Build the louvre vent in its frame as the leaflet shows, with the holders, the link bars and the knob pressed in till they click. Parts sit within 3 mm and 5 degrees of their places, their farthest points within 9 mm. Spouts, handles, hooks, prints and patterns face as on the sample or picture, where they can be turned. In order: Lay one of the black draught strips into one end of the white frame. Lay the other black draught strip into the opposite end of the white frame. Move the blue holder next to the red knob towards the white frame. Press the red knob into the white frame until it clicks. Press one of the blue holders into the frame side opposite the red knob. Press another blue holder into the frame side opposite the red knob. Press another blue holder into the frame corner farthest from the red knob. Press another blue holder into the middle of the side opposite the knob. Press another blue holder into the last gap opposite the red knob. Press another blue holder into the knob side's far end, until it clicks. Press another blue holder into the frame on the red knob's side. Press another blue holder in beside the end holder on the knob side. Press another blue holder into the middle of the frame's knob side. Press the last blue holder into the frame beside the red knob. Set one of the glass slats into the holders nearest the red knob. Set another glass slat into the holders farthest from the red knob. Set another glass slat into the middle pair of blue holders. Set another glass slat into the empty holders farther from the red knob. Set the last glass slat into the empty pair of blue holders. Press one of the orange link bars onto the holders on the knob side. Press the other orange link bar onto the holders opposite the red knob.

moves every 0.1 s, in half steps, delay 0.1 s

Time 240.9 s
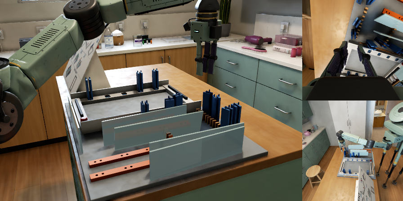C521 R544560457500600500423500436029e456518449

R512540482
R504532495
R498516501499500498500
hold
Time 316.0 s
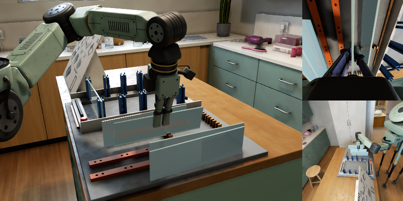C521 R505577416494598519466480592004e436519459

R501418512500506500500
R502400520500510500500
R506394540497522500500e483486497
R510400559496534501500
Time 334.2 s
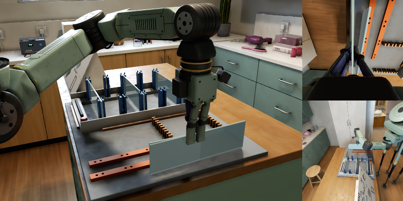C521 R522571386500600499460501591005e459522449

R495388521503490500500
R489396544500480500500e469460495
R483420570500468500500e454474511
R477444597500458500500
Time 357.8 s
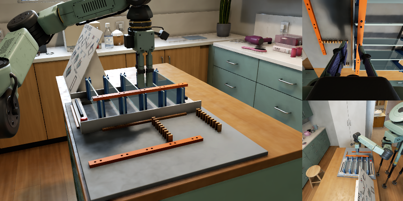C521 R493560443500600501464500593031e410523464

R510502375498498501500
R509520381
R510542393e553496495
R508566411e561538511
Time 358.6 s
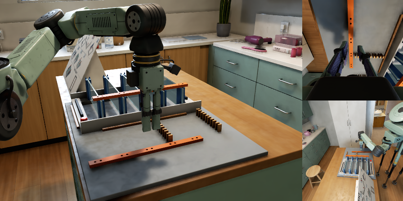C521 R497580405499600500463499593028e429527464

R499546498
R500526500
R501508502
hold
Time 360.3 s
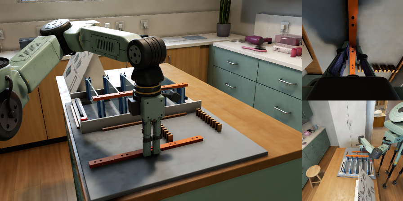C521 R497594404500600500463500593018e430532465

hold
hold
hold
R500496500
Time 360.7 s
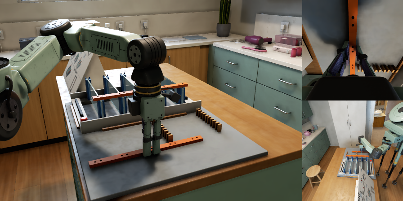C521 R497594404500600500463500593017e430532465

R500478500
R500454500
R498424504
R499400508e490466490
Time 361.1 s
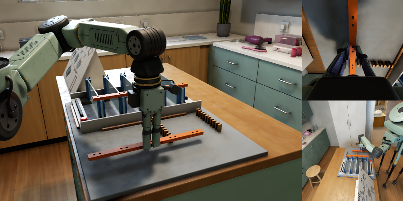C521 R497584405500600500463500593017e428527464

R497384517500500500500
R493374529
R487380548
R483394566
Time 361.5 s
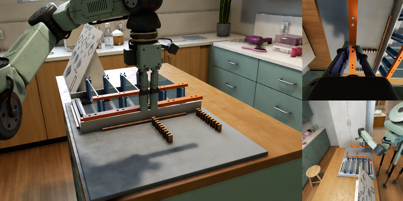C521 R496560410500600500463500593017e425521462

R477422589
R475448610
R471474623e437508505
R470492628e433508503
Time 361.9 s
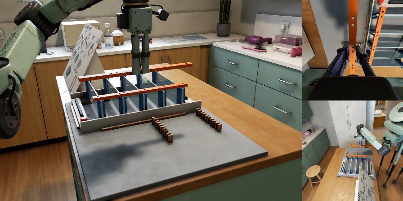C521 R490545433500600499463501593017e412519462

R468500632e438504499
R469502634e444496493
R468504632e458502495
R469502629e473508500
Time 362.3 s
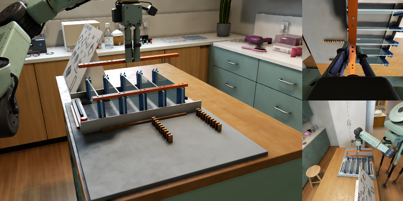C521 R484545458500600499463501593017e402519462

R468502632503502500500e478492493
R468504632e488492494
R467512631e500506503
R471524623
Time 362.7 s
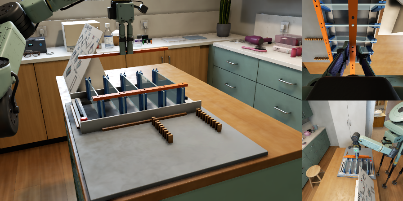C521 R476545490500600499464501593017e398520461

R474542606
R480558580
R489568547
R496572522
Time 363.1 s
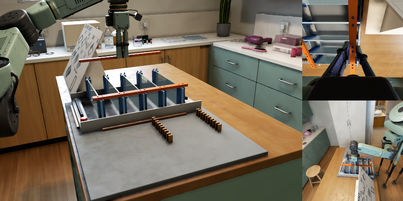C521 R472554506500600499464501593017e400524463

R499560506
R498540501
R500518500
R500506500
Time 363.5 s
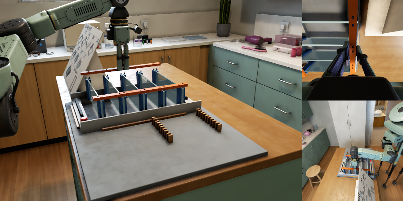C521 R472566508500600500464500593017e397530465

hold
hold
R503504500
R503508500e500492497
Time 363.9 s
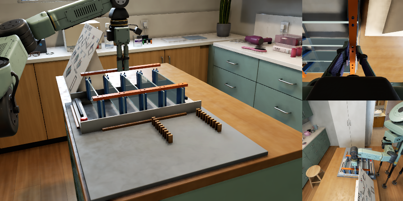C521 R472566508500600500464500593017e397531465

R503510500e498484494
R500510500e497488495
R500510500
R500512500
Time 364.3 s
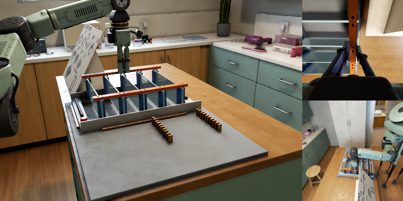C521 R472568508500600500464500593017e396529464

R500512500
R500514500
R500518500
R500526500
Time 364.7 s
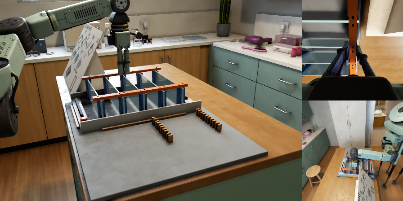C521 R472570508500600500464500593017e396530465

R500530500
R500536500
hold
R501534502
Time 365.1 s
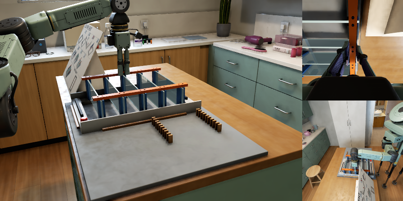C521 R472570508500600501464499593017e396530465

R501526502
R501516502
R500508500
R500504500
hold
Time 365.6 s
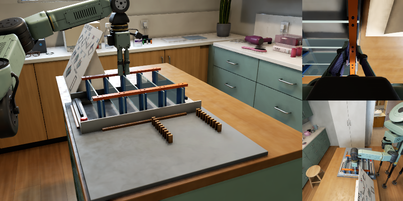C521 R472570508500600501464499593017e395530464

hold
R501504502498500501510
hold
hold
hold
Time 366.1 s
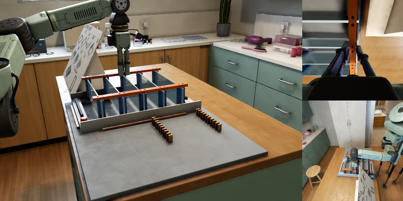C521 R472570508500600501464499593024e395530464

hold
hold
R500490500
R499474498
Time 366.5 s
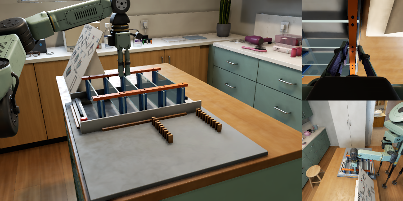C521 R472570508500600500464500593027e396529464

R499452498500500500540
R500432500500500500540
R501424502500500500540
R502428499500500500536
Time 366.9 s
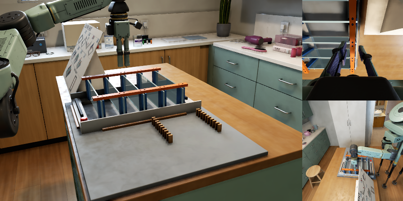C521 R472558508500600500464500593038e398525463

R500442500
R500458500
R500476500
hold
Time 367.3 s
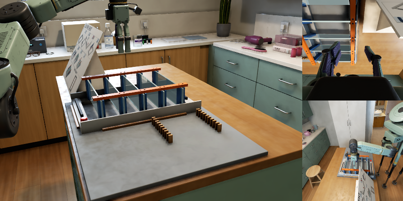C521 R472546508500600500464500593070e402518461

R500498500
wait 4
R500502500
hold
hold
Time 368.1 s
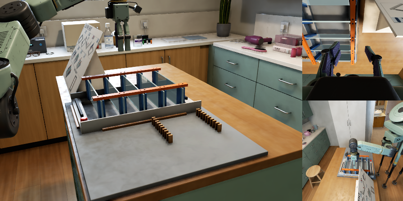C521 R472546508500600500464500593070e402518461

hold
hold
hold
hold
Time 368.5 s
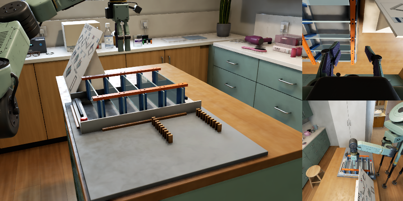C521 R472546508500600500464500593070e402518461

hold
hold
hold
hold
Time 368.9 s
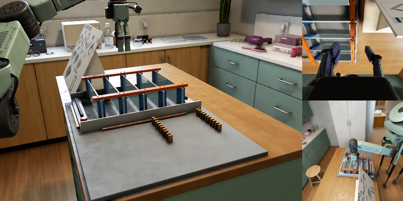C521 R472546508500600500464500593070e402518461

done
